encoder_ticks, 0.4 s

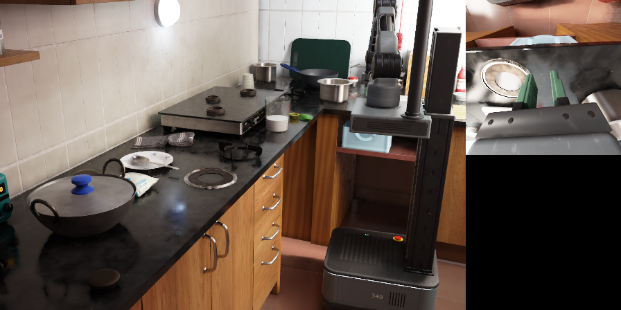R joints 80 35 110 1 35 6, 133 -422 95, 1 1 -100, 100 5 1, 26. Torso joints 581. Base. Camera 38 2237 672, 28 -90 -34, -95 -30 0
2963,2448,3304,2056,2445,2119,26,581,0,0,2048

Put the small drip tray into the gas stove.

3018,2564,3162,2048,2466,2163,26,581,0,0,2048
